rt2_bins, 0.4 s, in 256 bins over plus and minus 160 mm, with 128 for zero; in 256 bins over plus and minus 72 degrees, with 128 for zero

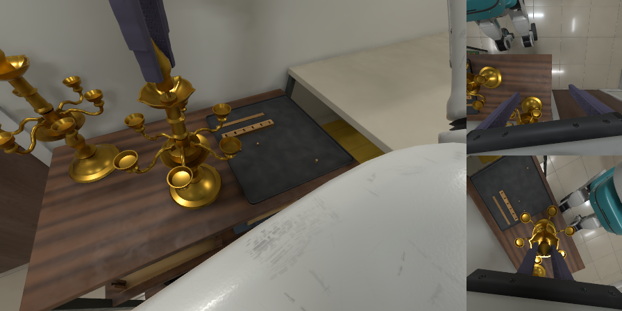R 419 -92 347, 0 0 -100, -73 68 -1, 33. L 450 260 324, 0 0 -100, 0 100 0, 128. Base. Head -32 52. Camera 134 -40 476, 53 -33 -78, -53 -85 0

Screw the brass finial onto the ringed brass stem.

0 128 128 124 128 128 128 209 128 128 128 128 128 128 0 128 128 128 128 128
